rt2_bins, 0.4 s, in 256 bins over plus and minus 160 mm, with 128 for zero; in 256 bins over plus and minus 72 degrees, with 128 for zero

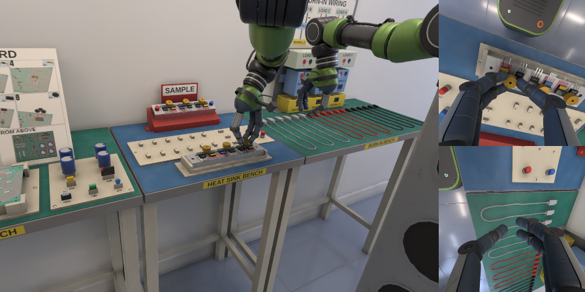R 432 -263 119, 34 -4 -94, 94 10 33, 13, tips 0 -16 146, 12 15 147, -12 14 146. L 419 -21 59, -1 0 -100, -23 97 0, 13, tips 0 16 145, 12 -15 147, -12 -13 146. Base. Camera -191 427 392, 77 -46 -43, -48 -87 7

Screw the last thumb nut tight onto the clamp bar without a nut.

0 128 128 128 128 128 128 227 128 128 128 128 128 128 128 128 128 129 127 128 127 128 44 255 128 128 128 128 128 128 128 128 128 128 128 128
